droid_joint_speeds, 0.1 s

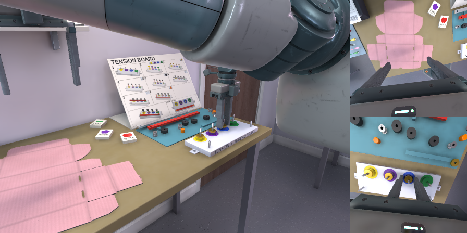R joints 82 34 -96 127 -102 86 -93, 451 -115 37, 0 0 -100, 12 -99 0, 38. L joints 137 74 -123 113 106 -98 36, 471 473 271, 0 0 -100, 0 -100 0, 128. Torso joints 673. Base. Camera -106 539 380, 75 -56 -35, -60 -80 0

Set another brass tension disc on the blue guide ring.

[0.02, 0.00, 0.02, 0.02, 0.03, 0.02, 0.01, 0.71, 0.00, 0.00, 0.00, 0.00, 0.00, 0.00, 0.00, 0.00, 0.000, 0.000, 0.000, 0.00]
